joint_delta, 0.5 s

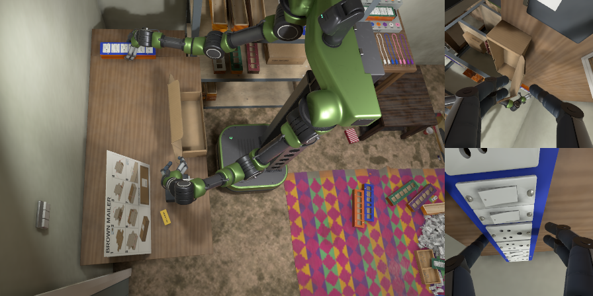R joints 15 40 44 -40 -53 -78, 782 -453 842, 50 0 -87, 0 100 0, 90, tips 0 -58 145, 12 50 147, -12 48 147. L joints 22 20 99 41 -98 -153, 556 238 994, -16 -79 -60, 90 13 -41, 33, tips 0 26 145, 12 -25 146, -12 -25 146. Torso joints 628. Base. Camera 562 626 2367, -15 -31 -94, -99 9 13

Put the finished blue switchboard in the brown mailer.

R500500500500500500491t500500500i500491500m500491500 L500500500500500500501t500500500i500500500m500500500 B500500500
